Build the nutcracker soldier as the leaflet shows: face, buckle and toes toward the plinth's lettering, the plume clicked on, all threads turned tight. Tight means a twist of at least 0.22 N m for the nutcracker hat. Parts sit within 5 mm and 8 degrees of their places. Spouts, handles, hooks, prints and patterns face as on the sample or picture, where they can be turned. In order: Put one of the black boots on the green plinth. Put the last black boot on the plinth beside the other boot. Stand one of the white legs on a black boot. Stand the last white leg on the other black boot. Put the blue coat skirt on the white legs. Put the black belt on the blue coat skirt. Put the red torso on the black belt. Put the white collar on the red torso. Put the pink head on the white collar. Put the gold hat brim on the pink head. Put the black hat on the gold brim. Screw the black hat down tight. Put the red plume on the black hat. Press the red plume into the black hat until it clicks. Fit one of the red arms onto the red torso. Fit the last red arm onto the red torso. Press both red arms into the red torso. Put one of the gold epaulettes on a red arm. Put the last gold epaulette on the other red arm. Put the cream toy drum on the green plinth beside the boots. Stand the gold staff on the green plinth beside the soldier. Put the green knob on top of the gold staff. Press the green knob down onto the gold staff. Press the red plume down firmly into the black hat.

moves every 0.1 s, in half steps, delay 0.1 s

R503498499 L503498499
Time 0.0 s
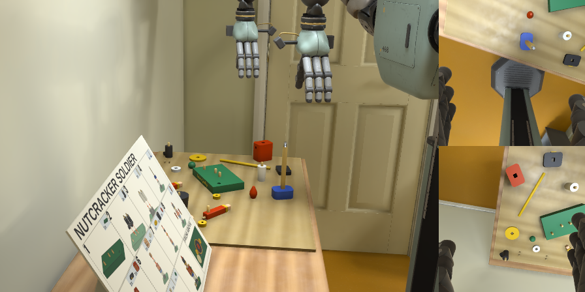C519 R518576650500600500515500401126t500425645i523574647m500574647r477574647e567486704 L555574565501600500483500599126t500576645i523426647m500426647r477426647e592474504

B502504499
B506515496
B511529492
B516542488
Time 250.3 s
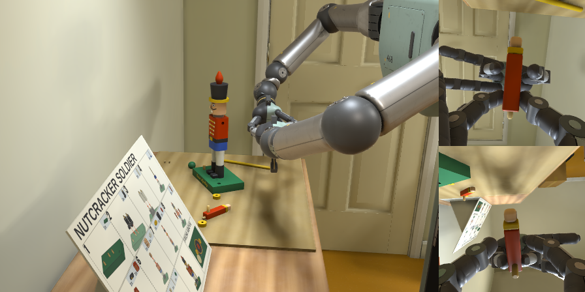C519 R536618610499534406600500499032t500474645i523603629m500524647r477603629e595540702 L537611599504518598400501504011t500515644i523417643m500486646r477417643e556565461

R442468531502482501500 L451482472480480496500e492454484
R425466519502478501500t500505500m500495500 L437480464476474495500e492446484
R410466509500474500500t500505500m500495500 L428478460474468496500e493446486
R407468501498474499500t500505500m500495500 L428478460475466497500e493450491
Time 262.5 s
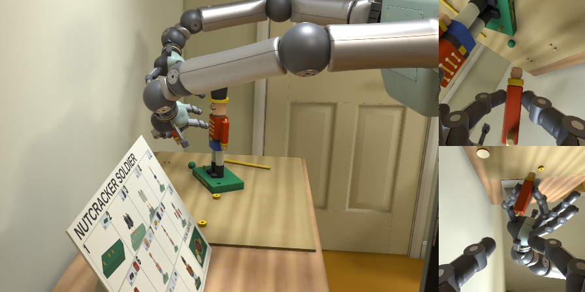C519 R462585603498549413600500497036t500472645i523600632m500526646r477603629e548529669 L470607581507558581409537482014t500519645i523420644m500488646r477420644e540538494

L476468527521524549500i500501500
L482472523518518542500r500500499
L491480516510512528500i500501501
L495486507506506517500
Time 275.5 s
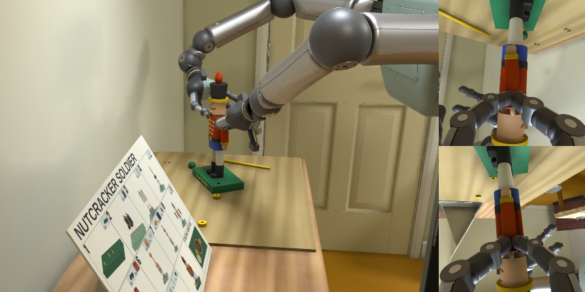C519 R494604615531551420594498534000t500490645i523601630m500508647r477601630e551526673 L507605585465551579408499460000t500507641i523415641m500496645r477416642e548530464

R510500480i500494505r500493506 L496496516i500505503
R510500480i500494505r500494505 L497498514i500504502r500504502
R511502478i500493505r500494504 L498496514t500476487r500503501
Ri500493505
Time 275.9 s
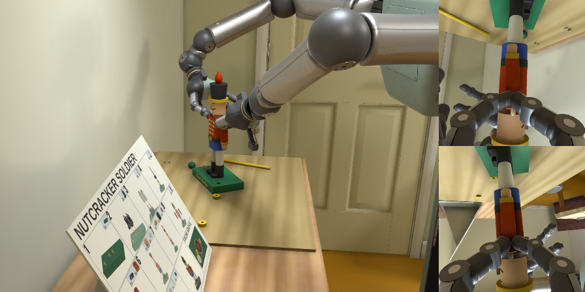C519 R494604614530551420594498534000t500490645i523594636m500507647r477593637e551526673 L506605586465551579408499460000t500506641i523421645m500496645r477420644e548530464

Ri500493504r500497502 Lm500539472
R509502482i500493504r500495503
L497498514
Ri500494503 Lm500539471
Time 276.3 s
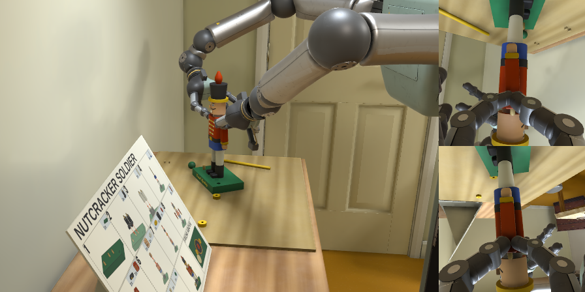C519 R494604614530551420594498534000t500489645i523587641m500507646r477589640e551526673 L506605586465551579408499460000t500506642i523422645m500496645r477422645e548530464

Ri500495503r500497502 Lt500476486
R507500488 L501498509i500501500
R506500491i500496502r500498501 L500498504
R504498495i500498500r500500499 L502500501
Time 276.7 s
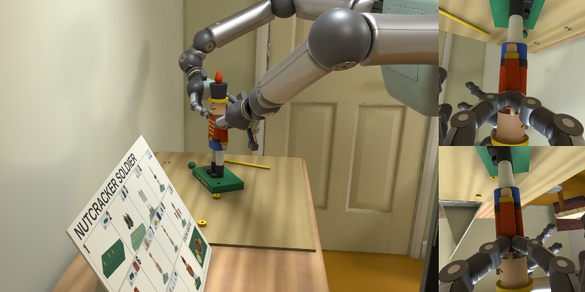C519 R494604614531551420594498534000t500489645i523581644m500507646r477585643e551526673 L506605586465551579408499460000t500506642i523422645m500496645r477422645e548530464

R503498499 L503500499
Ri500499500r500499500
Rm500460470r500495502 L503500499
Rt500522488i500497501m500467478r500493503 Lm500540469
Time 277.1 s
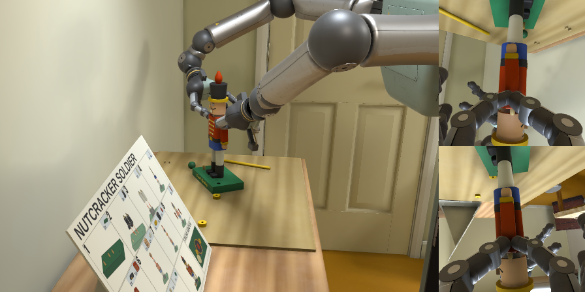C519 R494604614531551420594498535000t500489645i523579644m500507646r477584642e550526673 L506605585465550579408499460000t500505642i523423645m500495646r477422645e548530464

Rt500518490m500473483
R503498499i500499501 L503498499
R502498501t500511494i500508496m500483490r500507497
R500496504t500499499i500518490m500501498r500514492 Lt500481489i500504502m500536475r500505502
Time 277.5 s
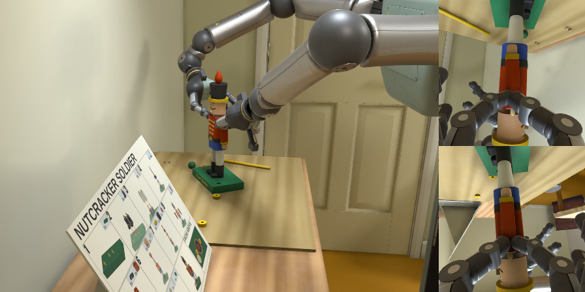C519 R494604614531551420594498535000t500489645i523577645m500507647r477577645e550526673 L506605585465550579408500460000t500505642i523423645m500495646r477422645e548531464

R498492510t500492500i500520489m500511500r500519489 Lt500487493i500507503m500528482r500507503
R497488512t500491500i500518488m500513500r500516489 Lt500493496i500507503m500520489r500507503
R499482508t500491501i500512491r500511492 Lt500499499i500507503m500510495r500507503
R501478503t500495501m500505501r500508493 Lt500504501i500502501m500502499r500502501
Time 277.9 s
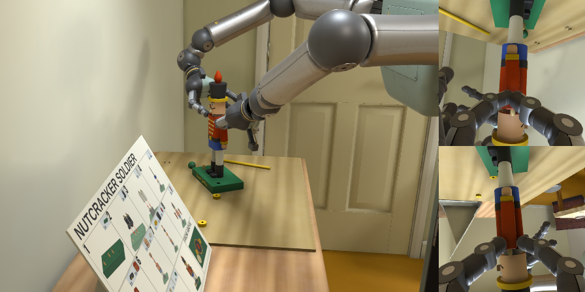C519 R493602616531551420594498535015t500483644i523597633m500516646r477596634e550526672 L506605586465550579408500460000t500506642i523429648m500495646r477428647e548530464

R502478501t500498500r500505496 Li500492497r500492497
R503484499 Li500486494r500486494
Lt500501500i500484493m500502499r500485493
R503496499 Li500487494r500488494
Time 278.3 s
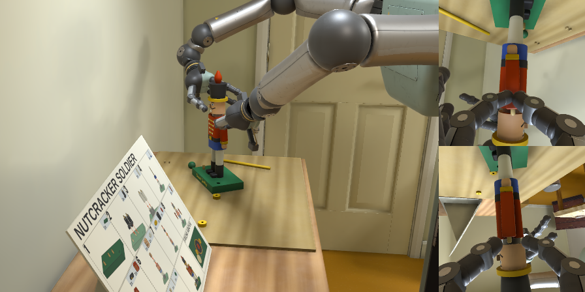C519 R493599617531551420594498535021t500480645i523602630m500519647r477602629e551524673 L506605585465550579408500460000t500509643i523422645m500494646r477421645e548530464

Lt500499499i500491495m500504498r500491495
Lt500488494m500520488
Rt500499501m500501500 Lt500478487m500533475r500499499
Rt500489504m500510503 Lt500476485i500503501m500536471r500504502
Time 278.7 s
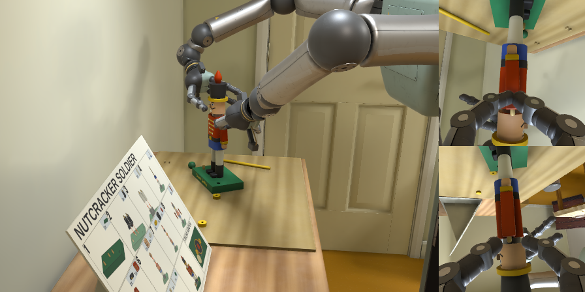C519 R493599617531551420594498535021t500480645i523602629m500519647r477602629e551523673 L506605586465550579408500460000t500508642i523411640m500496645r477411639e548530464

Rt500473506m500530505 Lt500478485i500506503m500534472r500506503
Rt500457503m500545502 Li500507504r500507504
Rt500453497m500546497 Lt500481486i500507504m500533473r500507504
Rt500464495 Li500506503m500532473
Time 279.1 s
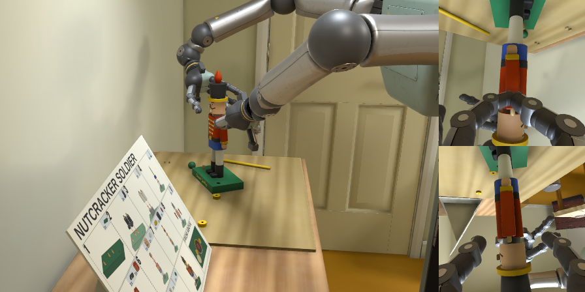C519 R493599617531551420594498535095t500446650i523602629m500558651r477602629e551523673 L506605585465550579408500460000t500506640i523417643m500496645r477418643e548530464

Rt500479495 Lt500483486r500504502
Rt500490497 Lt500483487i500503501m500531474
Rt500496498 Lm500530475
Lt500484489i500503501m500528477r500503501
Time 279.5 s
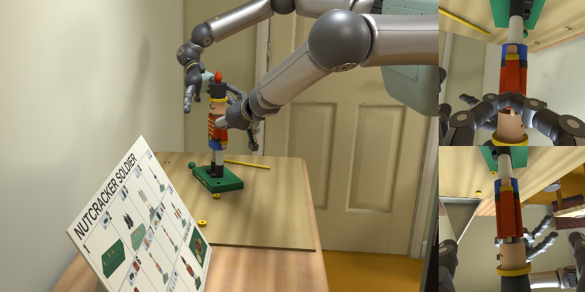C519 R493599617531551420594498535126t500426646i523602629m500573647r477602629e551523673 L506605585465550579408500460000t500507639i523422645m500497643r477421645e548530464

Lt500489493i500507503m500522485r500506502
Lt500495497i500507503m500514492r500507503
Lt500500501i500507503m500506498r500507503
Lt500505503i500507502m500497503r500507503
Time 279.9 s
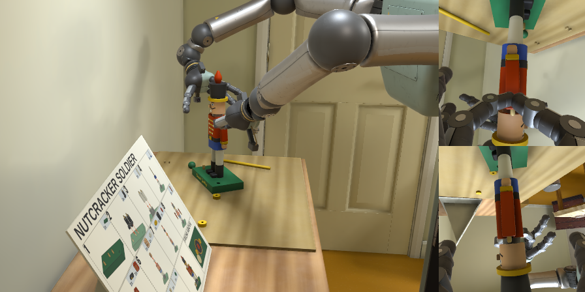C519 R493599617531551420594498535126t500425645i523602629m500573647r477602629e551523673 L506605585465550579408500460000t500508639i523428647m500497643r477427647e548530464

Lt500505503i500496498m500496504r500496498
Li500488495r500488495
Lt500494498i500482492m500511494r500483492
Lt500481491m500528481
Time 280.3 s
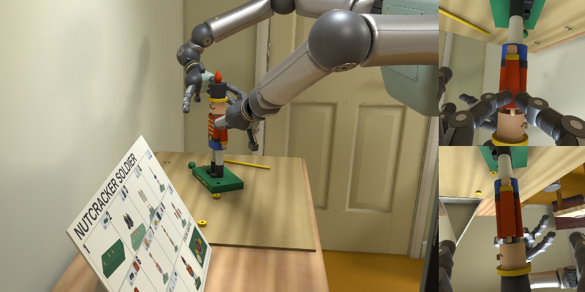C519 R493599617531551420594498535126t500425645i523602629m500573647r477602629e551523673 L506605585465550579408500460002t500513642i523424646m500493646r477423646e548530464

Lt500473485i500495498m500537470r500496498
Lt500480490i500507503m500528480r500506503
Lt500487493i500507504m500520487
Lt500494497i500507503m500512494r500507503
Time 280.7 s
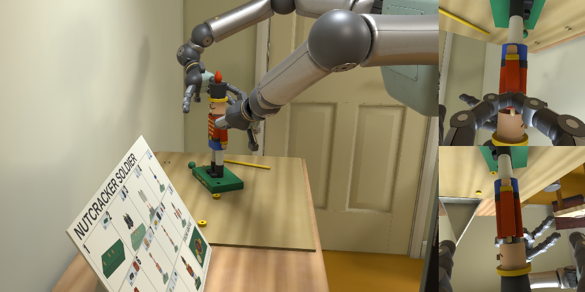C519 R493599617531551420594498535126t500425645i523602629m500573647r477602629e551523673 L506605585465550579408500460000t500508641i523418643m500497644r477418643e548530464

Lt500501500i500507503m500503499r500507503
Lt500505501i500506503m500497502r500506502
Li500498499m500497502r500497499
Lt500503501i500491496r500491496
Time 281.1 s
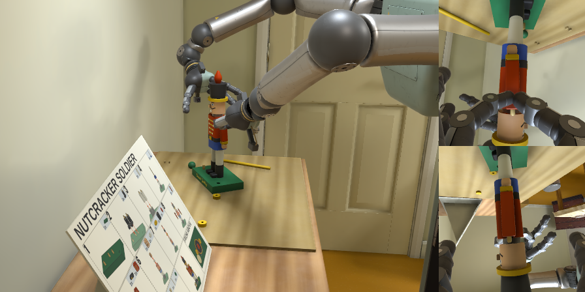C519 R493599617531551420594498535126t500425645i523602629m500573647r477602629e551523673 L506605585465550579408500460000t500511641i523425647m500495645r477426646e548530464

Lt500493498i500487493m500511494r500487494
Lt500481491i500490495m500527481
Lt500474486i500498499m500536471r500498499
Lt500480489i500507504m500529479r500506503
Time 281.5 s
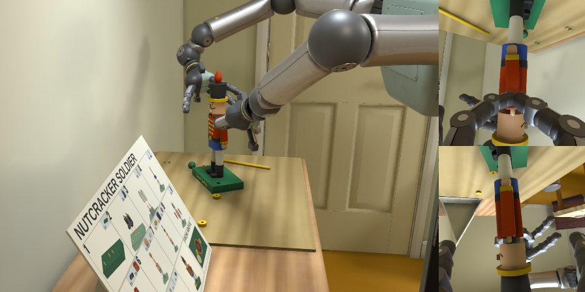C519 R493599617531551420594498535126t500425645i523602629m500573647r477602629e551523673 L506605585465550579408500460000t500508641i523414641m500497644r477414641e548530464

Lt500487493i500507504m500521487
Lt500494497i500507504m500512494r500507504
Lt500501500i500507503m500503499r500507503
Lt500505502i500505502m500497502
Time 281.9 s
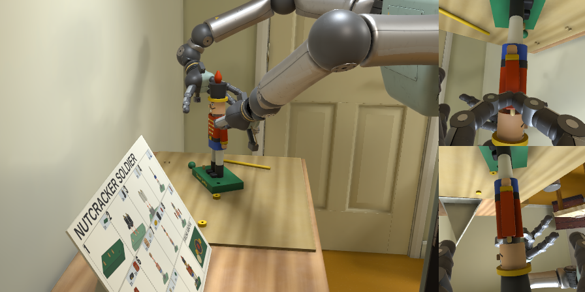C519 R493599617531551420594498535126t500425645i523602629m500573647r477602629e551523673 L506605585465550579408500460000t500508641i523421645m500497644r477421645e548530464

Lt500504501i500499499r500499499
R503492497 L503498497i500492496r500492496
R503484497 L504498495t500496498i500488494m500507496r500488494
R503468497502500501500t500504500m500497500 L505498487t500496499i500489494m500506497r500489494
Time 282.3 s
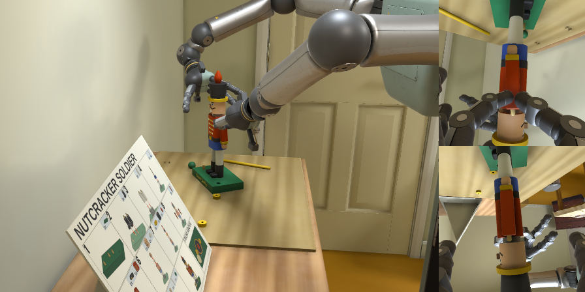C519 R493598617531551420594498535126t500425645i523602629m500573647r477602629e551523673 L506605585465550579408500460000t500512642i523420644m500494646r477420644e548531464

R504448500504502501500t500507500m500494500 L508494475496500500500t500501501i500487492m500497500r500487492
R503428497506502500500t500510500m500491500 L509488461492502499500t500508502i500487491m500488502r500486490e512468481
R505412493511504500500t500511500m500490500 L512480444486504497500t500513503i500486490m500481503r500486490
R503408482513504501500t500509499m500490499 L511474429481504494500t500515502m500482502
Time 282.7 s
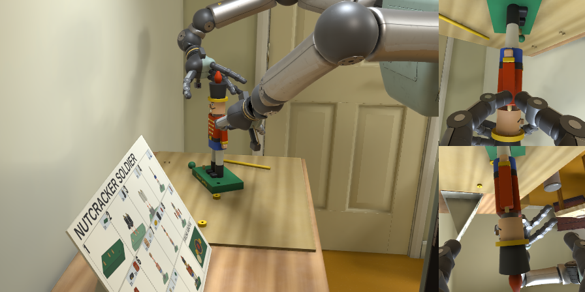C519 R493586617530554421594497534116t500433645i523602629m500566647r477602629e554517674 L507603579466554577408498461006t500514643i523405635m500490646r477405635e550527460

R501410466513504501500t500508499m500490499 L509468413476504495500t500514501m500484501
R498428445513504499500t500506499m500490499 L510466405473506493500t500513501m500488500e539428466
R497448428513506499500t500506500m500490500 L510464400471508492500m500491499e544424472
R493470415513506501500t500506500m500489500 L510462400471508492500e545434473
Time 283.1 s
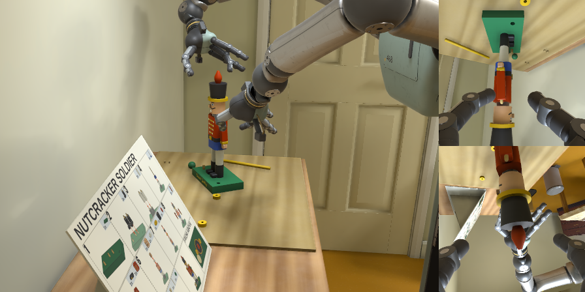C519 R492569608527561426595494529095t500442645i523602629m500554646r477602629e557505673 L510597560472568567406496465039t500529645i523398629m500472647r477398629e558513452

R494488407513506501500t500507500m500488496 L512464401469508492500m500498500e543460468
R495498401513506501500t500508500m500488491 L510464400470508490500t500501500e540464475
R495502401513506501500t500509500m500488487 L509462398470510490500e538456485
R496506403513506501500t500509498m500489488 L510462400471510491500m500501500e532462489
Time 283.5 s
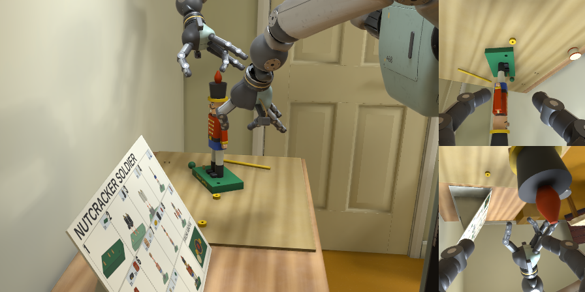C519 R490567588524568431597491524073t500448645i523602629m500539641r477602629e553504667 L512590538481583552404495472046t500533645i523398629m500469647r477398629e569503445

R496510403512508503500t500509495m500490492 L511462403471508491500e527472492
R496520408512508503500t500509492m500491496 L510466407471508491500
R497532417512508503500t500509489m500498499 L508470415474508490500
R498546424513508501500t500510488m500497500 L508472428478508491500e506482507
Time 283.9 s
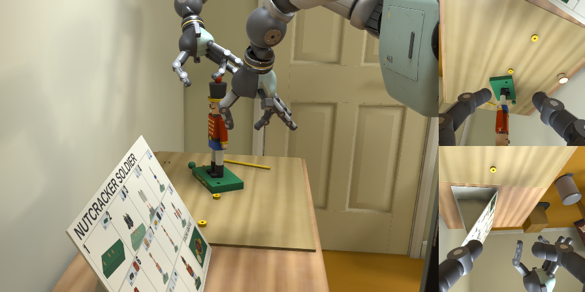C519 R489571568520575437598490518050t500459640i523602629m500527631r477602629e546504656 L514583517490593535402497480046t500533645i523398629m500469647r477398629e576495442

R499556439510508502500t500510491m500498500 L507478445481506493500e500492504
R502570447510506502500t500508495 L505484461487504495500
R505578457512506503500t500507498 L502492479493504497500
R505584461512508503500t500499503i500499501m500492497r500499501 L504496491
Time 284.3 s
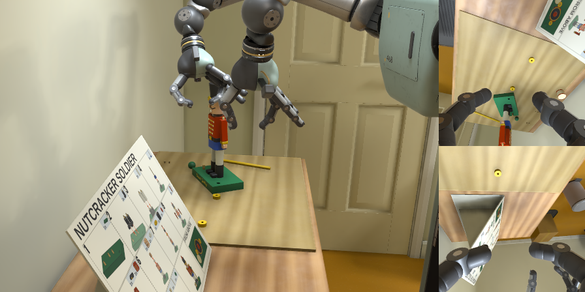C519 R489585554516581443599489513037t500471629i523602629m500525631r477602629e539508646 L515579506495597526401499484046t500533645i523398629m500469647r477398629e578492442

R505586465512508503500t500503501i500501500m500499500r500501500
R505588465512508503500t500502500 L502498501
R505586465512508503500m500503501e482532449
R505588465511508504500
